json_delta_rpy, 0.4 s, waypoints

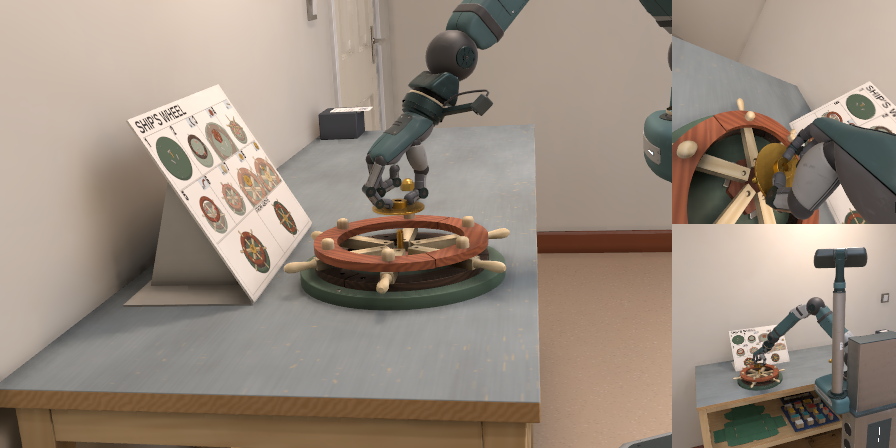R 539 401 100, 0 0 -100, 78 62 0, 11, tips 17 28 107, 18 63 108, 6 45 63. Base. Camera 341 1669 417, 22 -94 -25, -98 -21 -7

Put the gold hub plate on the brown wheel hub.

{"arm": {"position": {"x": -1.8, "y": 2.8, "z": -20.6}, "rotation": {"roll": 0.4, "pitch": 0.2, "yaw": 0.1}, "grip": 0.00, "thumb": {"thumb_x": 0.5, "thumb_y": 5.5, "thumb_z": -3.5}, "index": {"index_x": 1.5, "index_y": -8.2, "index_z": -3.8}, "middle": {"middle_x": 0.0, "middle_y": -0.4, "middle_z": 0.2}}}
